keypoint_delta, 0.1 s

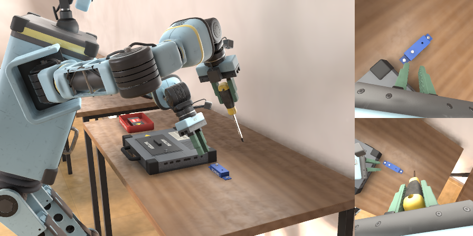R 134 300 1223, 31 93 19, 88 -20 -43, 33. L 62 515 1372, 37 89 -26, -55 -2 -84, 22. Base. Camera 584, -1 28 96, 100 5 0

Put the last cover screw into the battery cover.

R500500500529493486471506514 L534512485502500499502500499
